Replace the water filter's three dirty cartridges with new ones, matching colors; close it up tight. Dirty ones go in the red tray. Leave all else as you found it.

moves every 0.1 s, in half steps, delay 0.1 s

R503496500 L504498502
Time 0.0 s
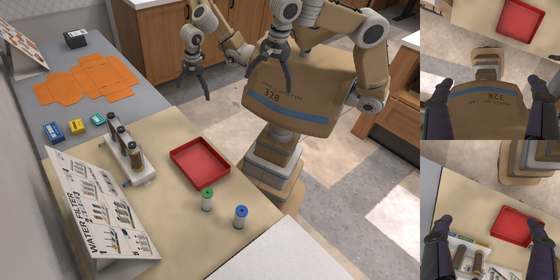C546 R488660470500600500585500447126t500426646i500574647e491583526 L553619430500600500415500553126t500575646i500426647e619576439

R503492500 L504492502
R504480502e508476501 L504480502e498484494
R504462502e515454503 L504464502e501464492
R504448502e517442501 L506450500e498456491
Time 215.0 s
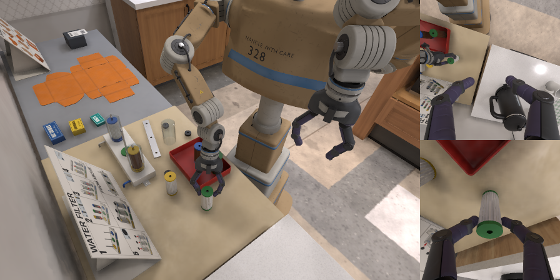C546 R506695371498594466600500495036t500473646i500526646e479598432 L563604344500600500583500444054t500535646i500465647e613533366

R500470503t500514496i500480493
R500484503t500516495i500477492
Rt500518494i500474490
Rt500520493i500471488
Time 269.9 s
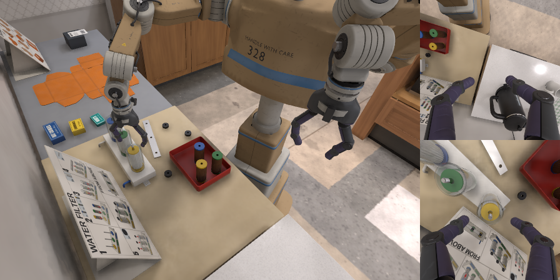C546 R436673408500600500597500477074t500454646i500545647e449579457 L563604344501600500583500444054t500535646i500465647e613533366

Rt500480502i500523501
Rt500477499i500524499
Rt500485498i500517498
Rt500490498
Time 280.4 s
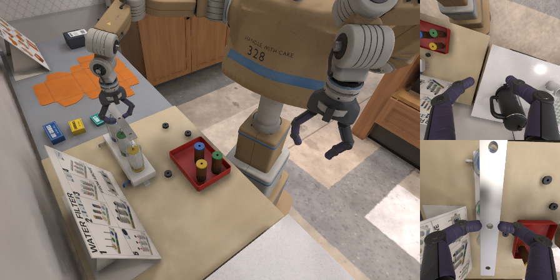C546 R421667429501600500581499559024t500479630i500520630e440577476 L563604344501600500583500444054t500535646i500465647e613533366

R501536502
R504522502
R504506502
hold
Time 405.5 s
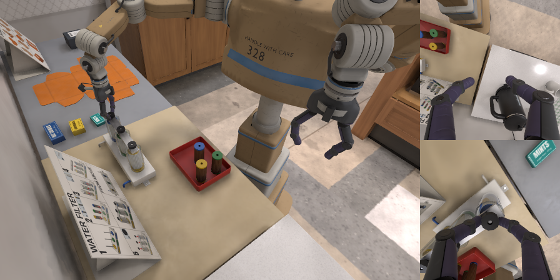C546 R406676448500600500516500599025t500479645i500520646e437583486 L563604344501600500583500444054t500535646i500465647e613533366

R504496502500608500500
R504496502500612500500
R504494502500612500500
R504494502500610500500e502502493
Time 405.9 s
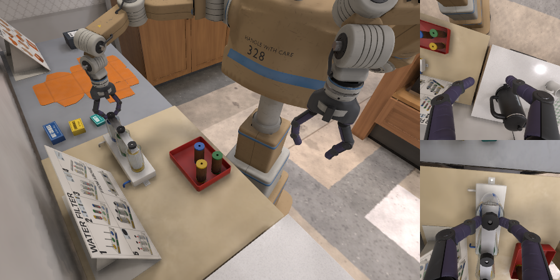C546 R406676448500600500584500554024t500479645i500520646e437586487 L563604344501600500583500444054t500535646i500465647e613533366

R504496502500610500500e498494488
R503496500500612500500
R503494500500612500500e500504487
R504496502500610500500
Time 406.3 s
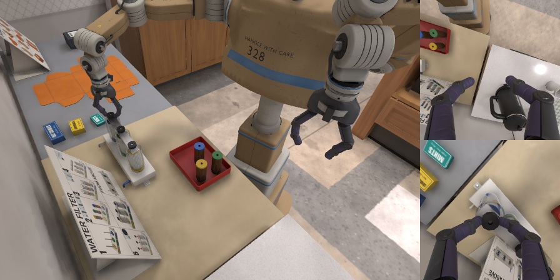C546 R406676448500600500594500465024t500480645i500521646e437586487 L563604344501600500583500444054t500535646i500465647e613533366

R503496500500610500500e501500489
R504496502500610500500
R503494500500610500500e501498489
R503496500500612500500
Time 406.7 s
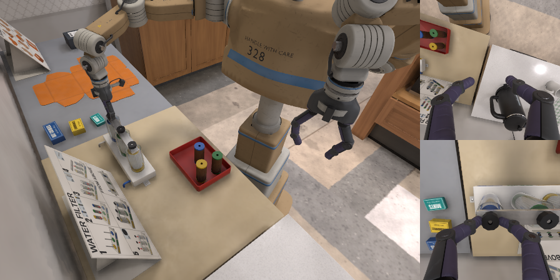C546 R406676448500600500536500407024t500480645i500521646e437586487 L563604344501600500583500444054t500535646i500465647e613533366

R503496500500608500500e501500489
R503494500500610500500e502496490
R503494500500610500500
R503496500498610501500e499502496
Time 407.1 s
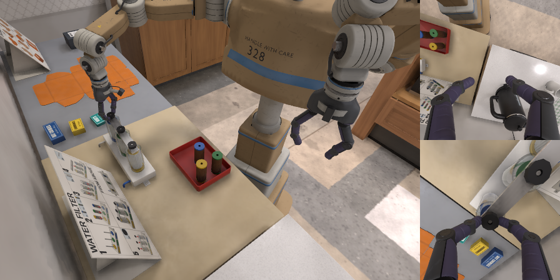C546 R406676448501600500456501410024t500479645i500520646e437586487 L563604344501600500583500444054t500535646i500465647e613534366

R504496502498610501500
R504494502500586500500t500508497i500488496e501500492
R503496500500542500500t500499500i500499500
Rt500498500i500502500
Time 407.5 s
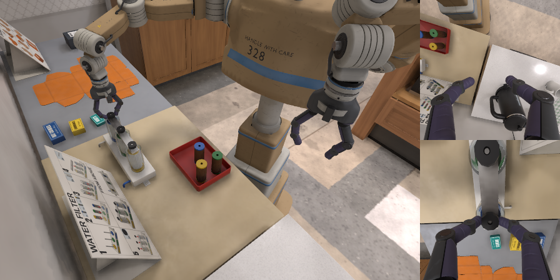C546 R406676448500600500413500451026t500478646i500521646e437586487 L563604344501600500583500444054t500535646i500465647e613533366

R504496502500502500500t500497500i500504500
Rt500497500i500504500
R504496502i500503500
Ri500503500
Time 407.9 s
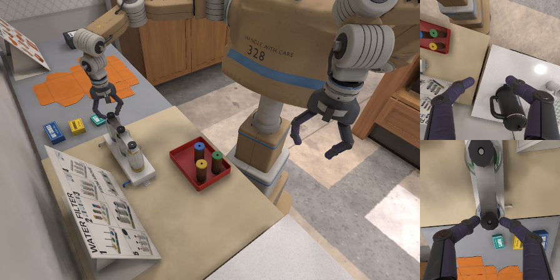C546 R406676448500600500412500452033t500475646i500524646e437586487 L563604344501600500583500444054t500535646i500465647e613533366

R504496502500476500500t500499500
R504496502500432500500t500499500
R504496502498402501500
R504496502498394501500t500499500
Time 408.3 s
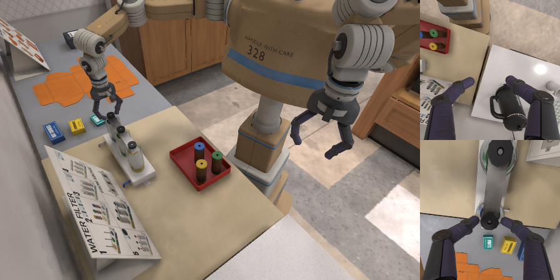C546 R406676448500600500433500426037t500473646i500527646e437586486 L563604344501600500583500444054t500535646i500465647e613533366

R504496502500394500500e501482486
R504496502501392502500
R504496502501394502500
R504496502500394500500
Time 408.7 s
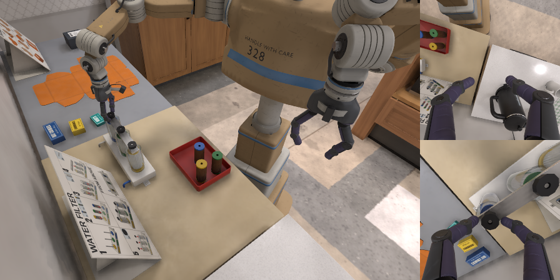C546 R406676448500600500508500400037t500472646i500527646e437582486 L563604344501600500583500444054t500535646i500465647e613533366

R504496502500392500500
R504496499500392500500e501506492
R503496500500394500500 Le493500501
R503496503500392500500e501504492
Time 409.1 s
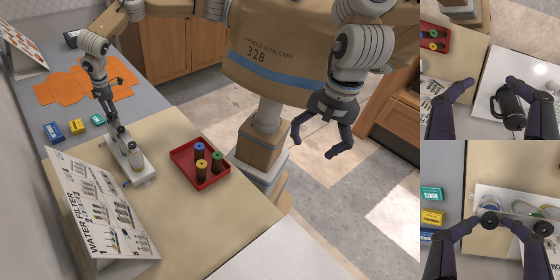C546 R406676448500600500577500436038t500472646i500527646e437581486 L563604344501600500583500444054t500535646i500465647e613534366

R504494499498390501500
R505498503501392502500e502506493
R504494502501394502500
R504496502500394500500e499508493
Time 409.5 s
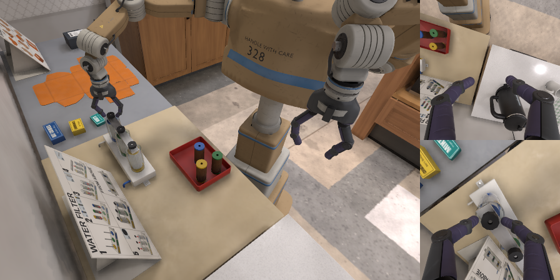C546 R406676448500600500597500522038t500472646i500527646e438581486 L563604344501600500583500444054t500535646i500465647e613533366

R503496500498392501500
R504498502500392500500e501504492
R504496502500392500500
R504496502500390500500e501504492
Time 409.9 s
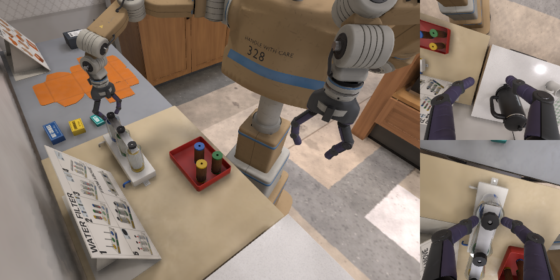C546 R406676448501600500551500586038t500472646i500527646e438581486 L563604344501600500583500444054t500535646i500465647e613533366

R503496500498392501500t500505500i500495500
R504496502498392501500e500504497
R504496502500416500500t500505500
R504496502500464500500t500504500i500495500
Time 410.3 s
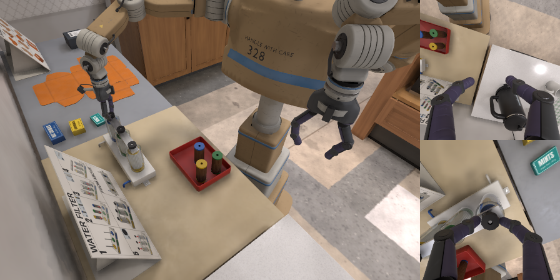C546 R406676448500600500484500599030t500477646i500523646e437581486 L563604344501600500583500444054t500535646i500465647e613533366

R504496502500516500500t500508497i500488496e500510494
R504496502500566500500t500518493i500473488
R504496502501598502500t500527487i500461478
R504496502501606502500
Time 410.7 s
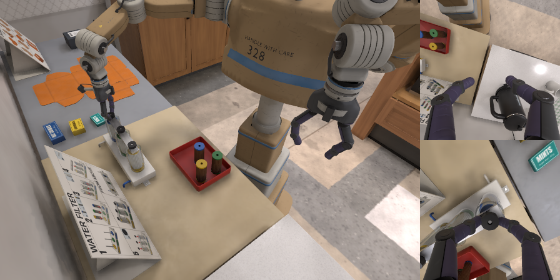C546 R406676448500600500517500599024t500479645i500520646e437583487 L563604344501600500583500444054t500535646i500465647e613533366

R504496502500608500500t500526487
R504496502500608500500i500463480
R504494502500606500500t500525488
R504494502500608500500e499502490
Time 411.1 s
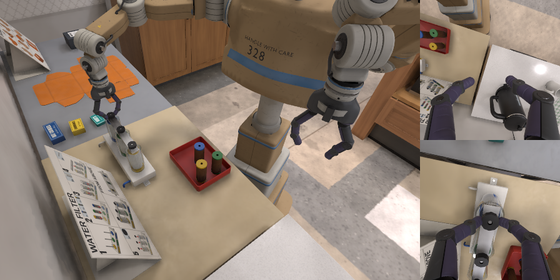C546 R406676448500600500578500563023t500480645i500520645e437586487 L563604344501600500583500444054t500535646i500465647e613533366

R504496502500604500500
R504494502500604500500e499504490
R504494502500608500500e504496492
R503496500500608500500
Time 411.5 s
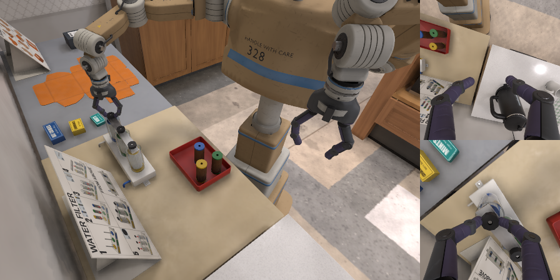C546 R406676448500600500599500488023t500480645i500520645e437587487 L563604344501600500583500444054t500535646i500465647e613533366

R503494500500606500500e501502489
R504494502500608500500
R504494502500608500500e502496493
R503496500500608500500
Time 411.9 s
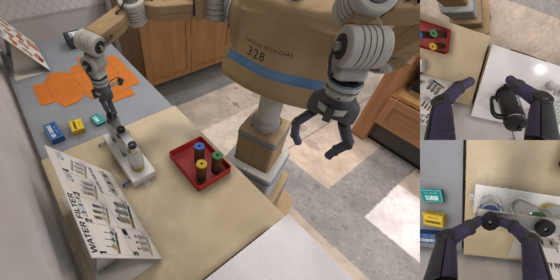C546 R406676448500600500553500415023t500480645i500520646e437586487 L563604344501600500583500444054t500535646i500465647e613533366

R503494500500610500500e502500490
R504494502500606500500
R503496500500606500500e502500490
R503496500500608500500
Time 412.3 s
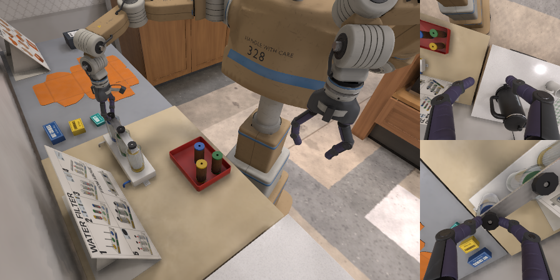C546 R406676448501600500474500403023t500480645i500520645e437586487 L563604344501600500583500444054t500535646i500465647e613533366

R503494500500600500500e504498492
R504494502500586500500
R504494502500568500500
R504496502500548500500e501498492
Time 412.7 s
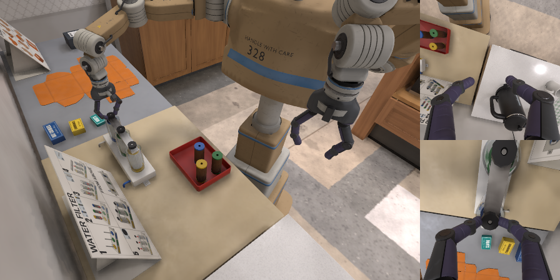C546 R406676448501600500421501438023t500480645i500519645e437587487 L563604344501600500583500444054t500535646i500465647e613533366

R504496502501530502500
hold
R503496500500506500500t500524489i500464481
hold
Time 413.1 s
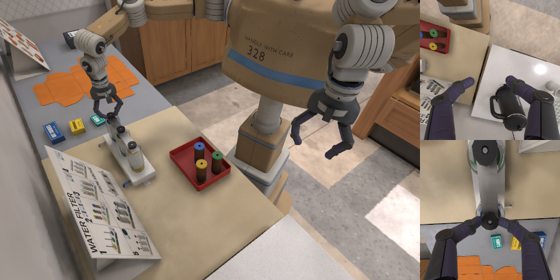C546 R406676448500600501414501449023t500480645i500519645e437586486 L563604344501600500583500444054t500535646i500465647e613533366

hold
R504494502498500501500t500513495i500481492
Rt500501500i500499500
Rt500498500i500502500
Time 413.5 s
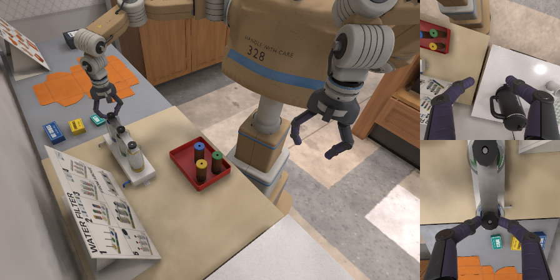C546 R406676448500600500415500448024t500479645i500520646e437586487 L563604344501600500583500444054t500535646i500465647e613533366

Rt500496500i500504500
hold
hold
R504484502t500499500i500502500
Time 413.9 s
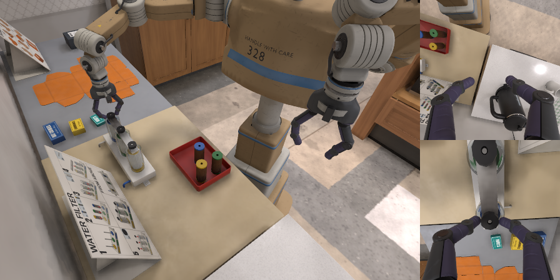C546 R406676448500600500414500449032t500475645i500524646e437586487 L563604344501600500583500444054t500535646i500465647e613533366

R506470500t500498501i500503501
R514448501e501462504
R528430505t500493501i500507501e502446514
R555432509t500483500i500517500e500450528
